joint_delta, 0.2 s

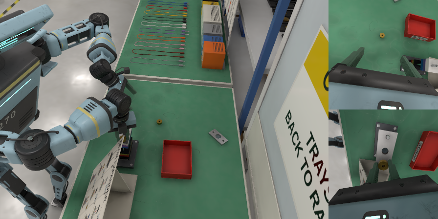R joints 112 -6 -89 63 -91 91 -56, 516 91 162, 1 0 -100, 81 58 1, 27. L joints 114 71 -102 138 -135 79 -93, 456 317 158, 60 14 -79, 23 -97 1, 103. Torso joints 446. Base. Camera 874 -534 1041, -20 68 -71, 95 32 4

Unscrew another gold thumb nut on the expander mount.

R501498499495502501213494 B500500500
